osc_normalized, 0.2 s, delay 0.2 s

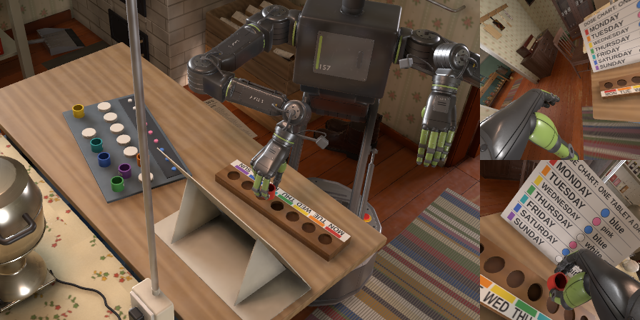R 512 -115 94, -1 -1 -100, 89 -45 0, 29, tips 15 25 124, 24 68 125, 6 69 125, -11 43 56, -22 42 51. L 437 246 285, 0 0 -100, -100 0 0, 96, tips 15 12 123, 21 -106 124, 4 -106 125, -13 -107 122, -28 -104 102. Base. Camera 1689 77 1262, -72 -17 -67, -26 96 4

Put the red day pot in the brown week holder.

[0.101, 0.287, -0.001, 0.004, -0.005, 0.040, 0.72, 0.000, 0.007, 0.000, 0.000, 0.000, 0.000, 0.000, 0.000, 0.000, 0.000, 0.000, 0.000, 0.000, 0.000, 0.000, 0.000, 0.000, 0.000, 0.000, 0.000, 0.000, -1.00, 0.000, 0.000, 0.000, 0.000, 0.000, 0.000, 0.000, 0.000, 0.000, 0.000, 0.000, 0.000, 0.000, 0.000, 0.000, 0.000, 0.000, 0.000]
